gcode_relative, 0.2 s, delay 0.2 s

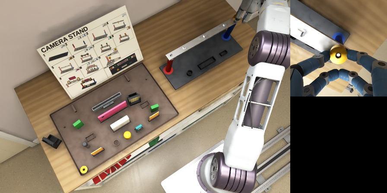R 789 -511 175, 0 0 -100, 54 -84 0, 25, tips 18 -20 147, 18 21 146, -18 5 142, -18 -6 142. Camera 418 272 1097, 29 -19 -94, -54 -84 0

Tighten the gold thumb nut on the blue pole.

G91 G1 X-0.8 Y3.9 Z0.7 A0.2 B-0.5 C-13.2 S9.3
